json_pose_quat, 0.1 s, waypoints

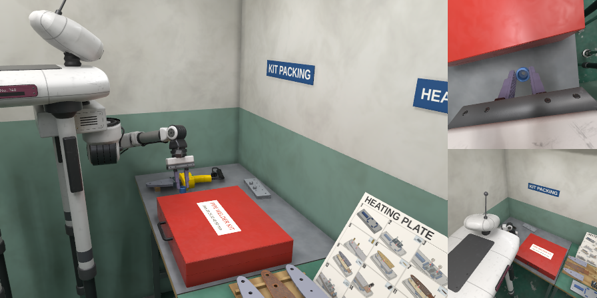R 537 -25 91, -5 -33 -94, -98 18 -1, 27. Base. Camera -6 -1250 676, 49 82 -30, 86 -51 1
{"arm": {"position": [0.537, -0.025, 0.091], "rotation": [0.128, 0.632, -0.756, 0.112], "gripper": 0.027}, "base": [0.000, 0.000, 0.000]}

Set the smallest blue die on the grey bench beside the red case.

{"arm": {"position": [0.530, -0.014, 0.047], "rotation": [0.127, 0.633, -0.756, 0.110], "gripper": 0.000}}
